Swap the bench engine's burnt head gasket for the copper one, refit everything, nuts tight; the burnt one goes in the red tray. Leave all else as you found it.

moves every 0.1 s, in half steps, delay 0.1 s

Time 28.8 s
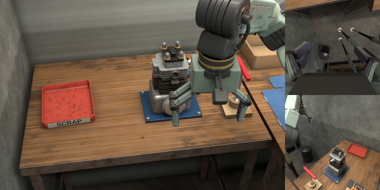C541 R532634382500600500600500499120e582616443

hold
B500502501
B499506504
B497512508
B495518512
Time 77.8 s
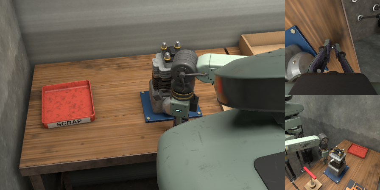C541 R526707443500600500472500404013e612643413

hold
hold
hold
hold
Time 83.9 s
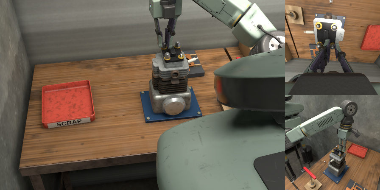C541 R515651482500600500405500469013e578629431

R502500502500388500500e500500500
R502500502500386500500e500498498
R502500502500386500500e500500498
R501500504500388500500e500500498
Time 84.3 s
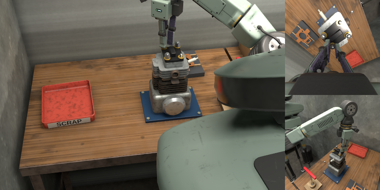C541 R515651483500600500459500409013e578630432

R501500504500388500500e500500500
R499500504500386500500e500500500
R499500504500386500500e498500500
R499500504500386500500e498500500
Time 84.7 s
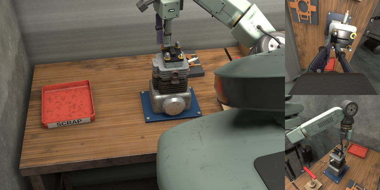C541 R515651483500600500540500408013e577630432

R499500504500388500500e498500502
R498500502500384500500e498500502
R498500502500384500500e498500500
R498500502500388500500e498500500
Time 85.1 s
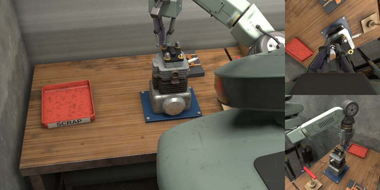C541 R515651484500600500595500468013e577630432

R498500502500386500500e500500498
R498500500500394500500
R498500500500434500500e500502500
R500500500500474500500
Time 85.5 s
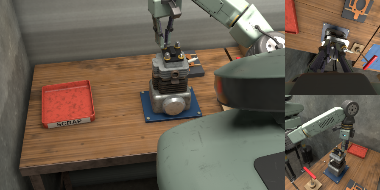C541 R514651484500600500590500543013e576631432

hold
hold
R500500500500504500510
R500500500500510500508
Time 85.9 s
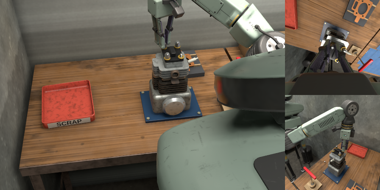C541 R514651484500600500588500547013e576630432

R502500500500530500500
R502500498500554500500
R500500498500582500500
R500500498502604500500
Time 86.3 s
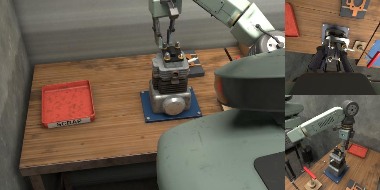C541 R514651483500600500598500520022e577629431

R500500498500614500500
R500500498500612500500
R500500498500614500500
R500500498500614500500
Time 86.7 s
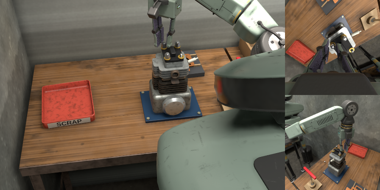C541 R514651483501600500582499443022e577625429

R500500500502614502500e502486490
R500500500502616502500
R500500500500614500500e500502502
R500498500500614500500
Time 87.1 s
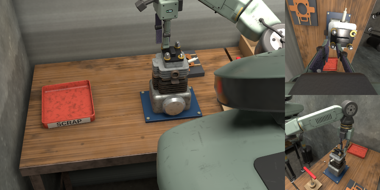C541 R514651483500600500511500401022e578621426

R500500502500612500500e500502502
R500500500500612500500e500502500
R498500500500614502500e502506502
R500500500500612500500e500500500
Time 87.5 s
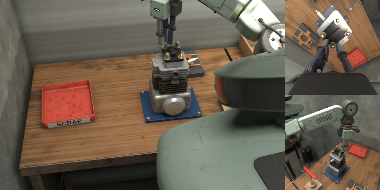C541 R514651483500600500435500424022e577621426

R500500500500614500500e501494496
R500500500500616500500e500500500
R500500500500612500500e500500500
R500500500500614500500e500504502
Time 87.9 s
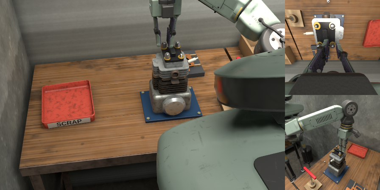C541 R514651483500600500400500498022e577621426

R500500500500612500500e500500498
R498500500500610500500e500504502
R498500500500614500500e500500500
R498500500500614500500e502504502
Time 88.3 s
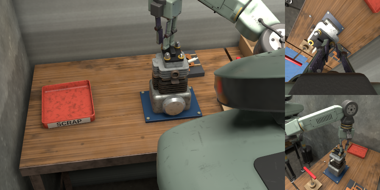C541 R514651483500600500430500572022e577621426

R500500500500610500500
R498502500500594500487
R500502500500560500500
hold
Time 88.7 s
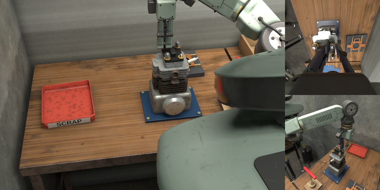C541 R514651483500600500497500600018e577620426

R500502500500482500500
R500500500500450500500
R500500500500420500494
R500500498500398500500
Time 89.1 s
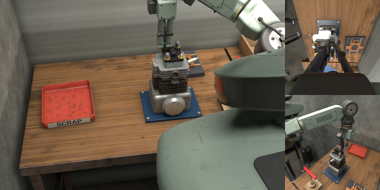C541 R514651483500600500477500597014e577620426

R500500498500386500500e502532519
R500500498500388500500
R502500500500388500500
R502500500500386500500
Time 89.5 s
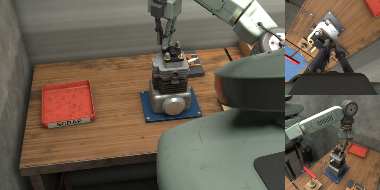C541 R514651483500600500413500550014e578626429

R502500500500386500500
R502500500500388500500
R502500500500388500500e502506502
R502500500500386500500e502498498
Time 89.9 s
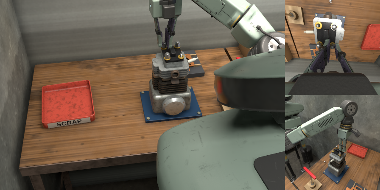C541 R514651482500600500405500469014e577631432

R502500500500388500500e500498500
R502500502500386500500e500500500
R502500502500386500500e500500500
R502500502500386498500e498498500
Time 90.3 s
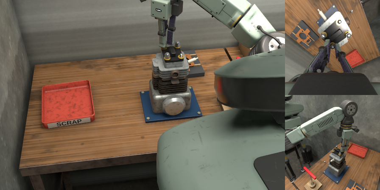C541 R515651483500600500459500409014e578630432

R502500502500388498500e498500500
R502500502500384500500e498500502
R500500502500386500500e500500500
R500500502500388500500e498498500
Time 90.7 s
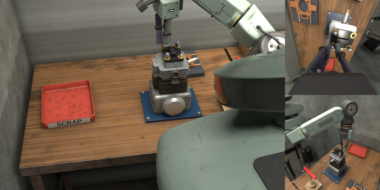C541 R515651483500600500540500408014e577630432

R500500502500386500500e498498500
R500500502500386500500e500500500
R500500502500386500500e498500502
R498500502500388500500e498500502
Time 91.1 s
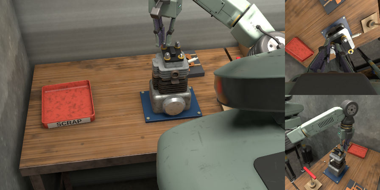C541 R514651483500600500595500467014e577630432

R498500502500384500500e498500500
R498500502500396500500e500500498
R500500502502434500500
hold
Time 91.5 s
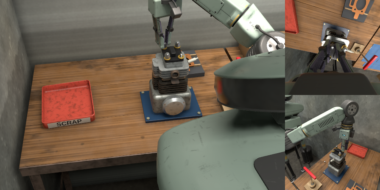C541 R514651483500600500590500543014e577630432

R500500502500496500500
hold
hold
R500500502502504500510
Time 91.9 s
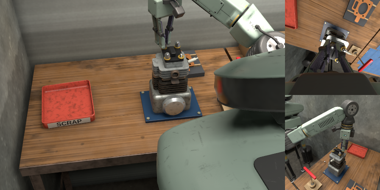C541 R514651483500600500588500548014e576630432

R500500502502512500507
R500500500500532500500
R502500498500556500500
R502500498500584500500
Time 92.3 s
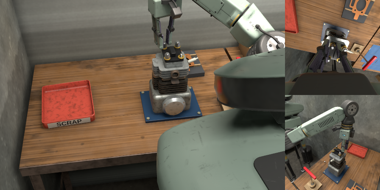C541 R514651483500600500594500534021e577630432

R500500498500602500500
R498500498500612500500
R500500498500614500500
R500500500500612500500
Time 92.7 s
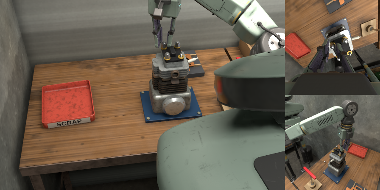C541 R514651483500600500592500460021e577626429

R500500500500612500500e500470480
R500500500502614500500e502486490
R500498500502616500500
R500500500500614502500e502504502
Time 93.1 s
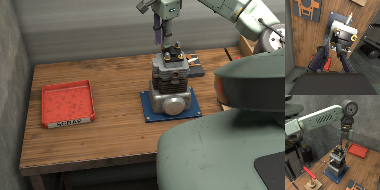C541 R514651483501600500532500405021e577621426

R500500500500612502500
R500502500500612500500e500502500
R500500500500614500500e500502500
R500500500500614500500e502506502
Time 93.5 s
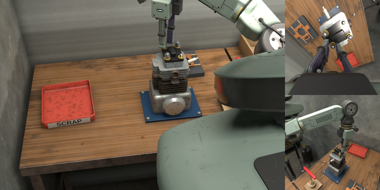C541 R514651483500600500451500413021e577621426

R500498500500612500500e500500500
R500500500500612500500e500502502
R500500500500614500500e500500500
R500500500500612500500e500496498
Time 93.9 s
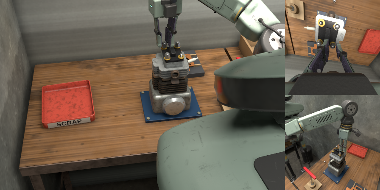C541 R514651483500600500403500476021e577621426

R500500500500616500500e500500500
R500500500500612500500e500500498
R498500500500614500500e500504502
R498500500500612500500e500500500
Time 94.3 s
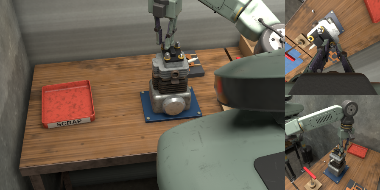C541 R514651483500600500418500557021e577621426

R498500500500612500500e500504502
R498500500500606500500
R498500502500594500488
R500500500500560500500
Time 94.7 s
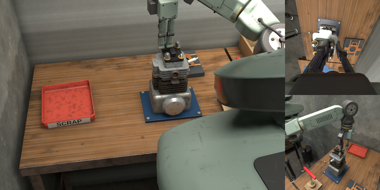C541 R514651483500600500483500599021e577621426

hold
R500500500500482500500
R500500500500450500500
R500500500500418500500
